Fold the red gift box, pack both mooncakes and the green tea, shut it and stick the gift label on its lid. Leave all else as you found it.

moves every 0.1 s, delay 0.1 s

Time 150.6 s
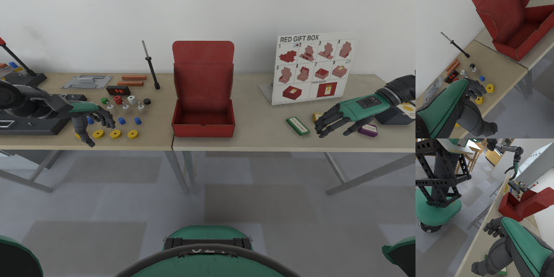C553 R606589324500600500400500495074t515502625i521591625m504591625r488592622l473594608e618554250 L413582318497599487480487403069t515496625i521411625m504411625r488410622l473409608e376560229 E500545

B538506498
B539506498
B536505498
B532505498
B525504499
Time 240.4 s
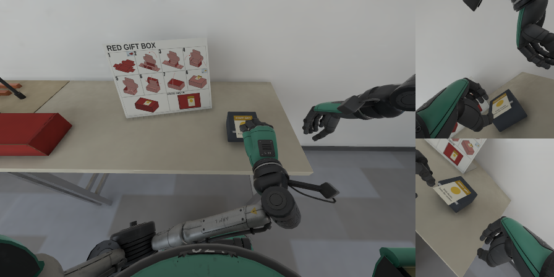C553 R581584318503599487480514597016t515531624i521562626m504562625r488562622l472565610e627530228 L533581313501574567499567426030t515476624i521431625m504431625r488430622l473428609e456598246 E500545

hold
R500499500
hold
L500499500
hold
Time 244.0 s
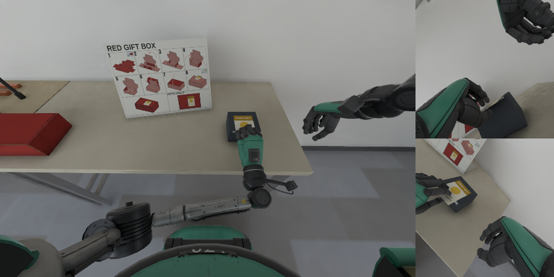C553 R581584318503599487480514597016t515531624i521562626m504562625r488562622l472565610e626530228 L534596329498546589501589454011t515466624i521440625m504441625r488445622l472441609e451595257 E500545

Lt500496500i500505500m500505500l500506500
Lt500496500i500505500m500505500
Lt500496500i500505500m500505500
Lt500499500i500505500
Lt500497499i500501499m500501499l500502500
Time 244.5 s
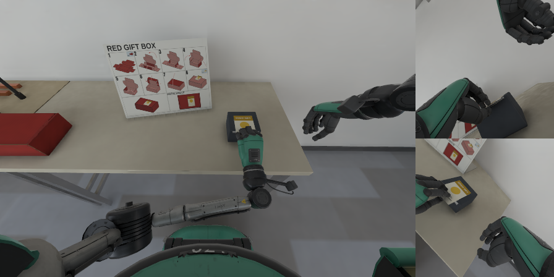C553 R581584318503599487480514597016t515531624i521562626m504562625r488562622l472565610e626530228 L534596329498546589501589454001t515463625i521447626m504447626r487448621l472447609e451595257 E500545

Lt501491497i500503498m500502498
Lt501485495i500505498m500503498
Li500506498m500504498r500502499
Lm500505498l500501500
Li499507497m501506497
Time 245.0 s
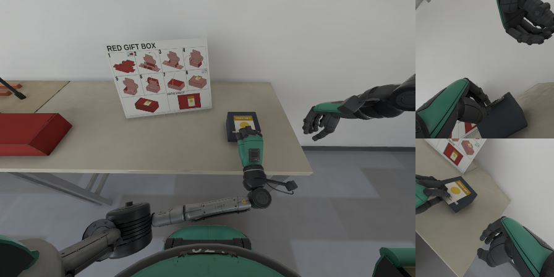C553 R581584318503599487480514597016t515531624i521562626m504562625r488562622l472565610e626530228 L534596329498546589501589454000t515460624i521447625m504446625r487448621l472449610e451595257 E500545

hold
hold
L500494498502500500500i500506498
L500486495504500500500m500505498
L500479492505500499500
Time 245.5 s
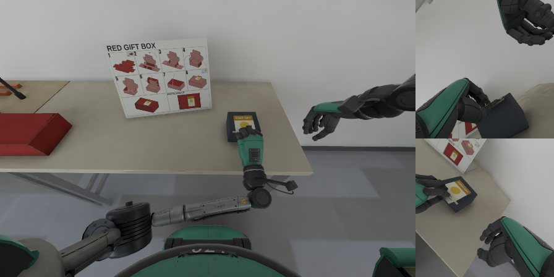C553 R581584318503599486480514597016t515531624i521562626m504562625r488562622l472565610e626530228 L534594328498543590501590457000t516459624i521447625m505448625r487449621l472450610e451595257 E500545

L500475490506500499500
L500470488507500500500
L500466486508500500500
L500461484509500500500e499497507
L500461483509500500500e500496508
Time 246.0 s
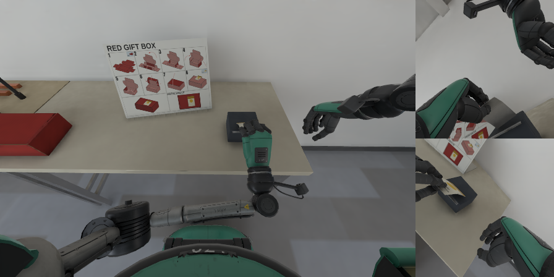C553 R581584318503599486480514597016t515531624i521562626m504562625r488562622l472565610e626530228 L535577321499531595501595469000t516458624i521447625m504448625r487450620l472450610e450594258 E500545

L500475489506500500500
L500490496
hold
Li499507497
hold
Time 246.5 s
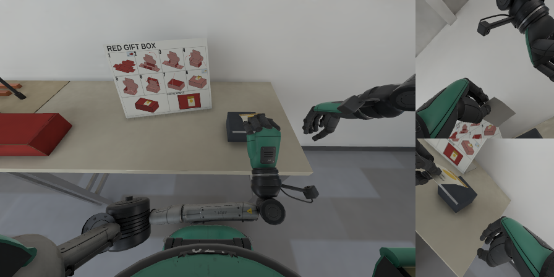C553 R581584318503599486480514597016t515531624i521562626m504562625r488562622l472565610e626530228 L535570319499526596501596474000t516458624i521447625m504448625r487450620l472450610e451594260 E500545

hold
L482500509
L465499519
L456498525
L456498525501500500500
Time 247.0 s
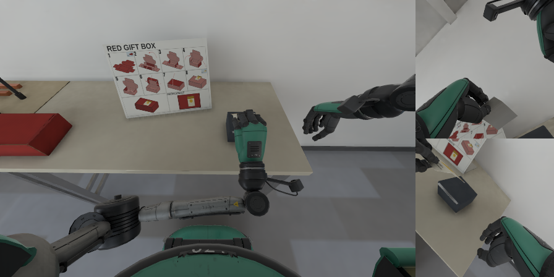C553 R581584318503599487480514597016t515531624i521562626m504562625r488562622l472565610e626530228 L523570325499526596501596474000t515458624i521447625m504448625r487450620l472450610e439593261 E500545

L457499524e459492506
L458499523e460489505
L457498524e461488502
L457498524e462487500
R500500500 L457498523500500501500
